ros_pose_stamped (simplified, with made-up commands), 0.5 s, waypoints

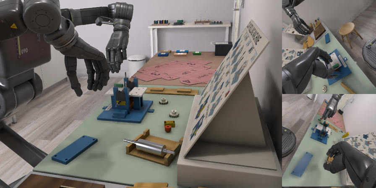R 484 -307 191, 0 0 -100, 26 96 0, 30, tips 15 25 125, 21 69 126, 4 69 125, -13 70 121, -28 72 110. L 433 38 150, 5 1 -100, 2 100 2, 18, tips 15 -30 124, 24 -63 126, 6 -63 125, -10 -40 66, -22 -39 59. Base. Camera 805 -881 402, -27 90 -34, 96 27 -5
right_pose: {position: {x: 0.4837, y: -0.3068, z: 0.1910}, orientation: {x: -0.133, y: -0.991, z: -0.001, w: 0.001}}
right_gripper: {position: 0.0296}
right_thumb: {thumb_x: 0.0151, thumb_y: 0.0246, thumb_z: 0.1247}
right_index: {index_x: 0.0207, index_y: 0.0692, index_z: 0.1258}
right_middle: {middle_x: 0.0039, middle_y: 0.0690, middle_z: 0.1254}
right_ring: {ring_x: -0.0127, ring_y: 0.0697, ring_z: 0.1213}
right_little: {little_x: -0.0277, little_y: 0.0718, little_z: 0.1095}
left_pose: {position: {x: 0.4330, y: 0.0379, z: 0.1498}, orientation: {x: 0.012, y: 1.000, z: 0.007, w: 0.025}}
left_gripper: {position: 0.0184}
left_thumb: {thumb_x: 0.0153, thumb_y: -0.0299, thumb_z: 0.1244}
left_index: {index_x: 0.0235, index_y: -0.0634, index_z: 0.1260}
left_middle: {middle_x: 0.0060, middle_y: -0.0633, middle_z: 0.1255}
left_ring: {ring_x: -0.0100, ring_y: -0.0398, ring_z: 0.0658}
left_little: {little_x: -0.0216, little_y: -0.0394, little_z: 0.0592}
base: {forward: 0.0000, left: 0.0000, turn_left: 0.000}

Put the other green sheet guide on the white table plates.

right_pose: {position: {x: 0.4835, y: -0.3056, z: 0.1920}, orientation: {x: -0.133, y: -0.991, z: -0.001, w: 0.001}}
right_gripper: {position: 0.0290}
right_thumb: {thumb_x: 0.0153, thumb_y: 0.0246, thumb_z: 0.1247}
right_middle: {middle_x: 0.0039, middle_y: 0.0688, middle_z: 0.1254}
right_ring: {ring_x: -0.0127, ring_y: 0.0700, ring_z: 0.1221}
right_little: {little_x: -0.0277, little_y: 0.0720, little_z: 0.1095}
left_pose: {position: {x: 0.4213, y: 0.1263, z: 0.1117}, orientation: {x: 0.006, y: 0.993, z: -0.018, w: 0.117}}
left_gripper: {position: 0.0181}
left_thumb: {thumb_x: 0.0154, thumb_y: -0.0301, thumb_z: 0.1244}
left_index: {index_x: 0.0237, index_y: -0.0640, index_z: 0.1252}
left_middle: {middle_x: 0.0060, middle_y: -0.0635, middle_z: 0.1256}
left_ring: {ring_x: -0.0104, ring_y: -0.0399, ring_z: 0.0652}
left_little: {little_x: -0.0211, little_y: -0.0386, little_z: 0.0584}
base: {forward: -0.0001, left: 0.0000, turn_left: 0.001}
